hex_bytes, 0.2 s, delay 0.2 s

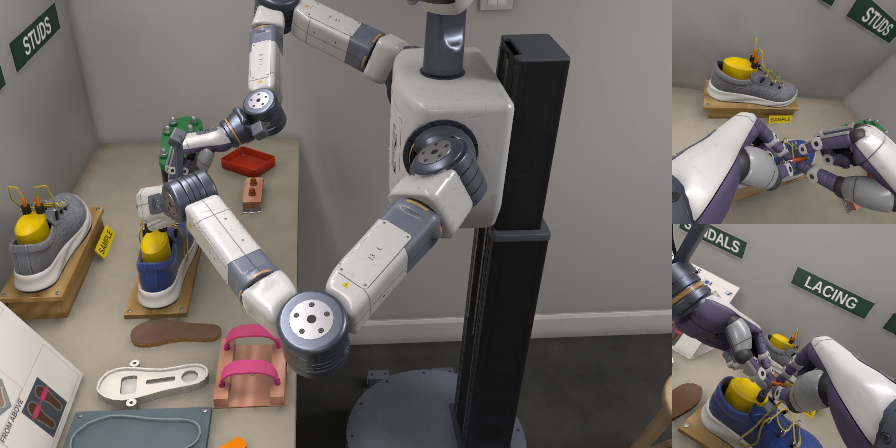R -311 660 1149, -41 85 -34, -87 -47 -13, 0, tips 16 38 125, 16 56 126, 6 44 67, -10 41 60, -22 40 54. L -317 671 1126, 14 53 84, 98 -18 -5, 0, tips 15 -38 124, 17 -53 126, 7 -44 69, -10 -42 61, -21 -40 55. Base. Camera 870, -1 54 84, 100 1 0

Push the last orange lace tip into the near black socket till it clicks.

800800800800800800FFF800800800800800800800800800800800800800800800800800800800800800FEF80B8478047FC7C080B800800800800800800800800800800800800
